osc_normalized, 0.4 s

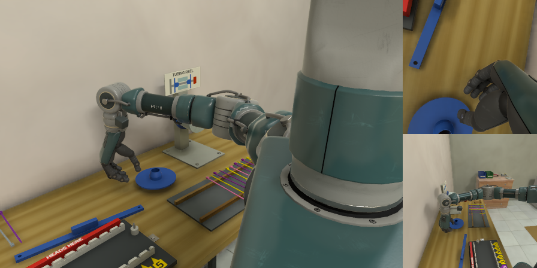R 498 -500 51, -43 -33 -84, 66 52 -54, 26, tips 15 26 125, 21 67 126, 4 68 125, -13 68 122, -28 70 109. Base. Camera 94 192 511, 25 -88 -40, -96 -27 0

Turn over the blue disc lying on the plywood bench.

[-0.020, -0.014, -0.033, 0.000, 0.000, 0.000, 0.45, 0.000, 0.000, 0.000, 0.000, 0.000, 0.000, 0.000, 0.000, 0.000, 0.000, 0.000, 0.000, 0.000, 0.000, 0.000, 0.000, 0.000, 0.000]
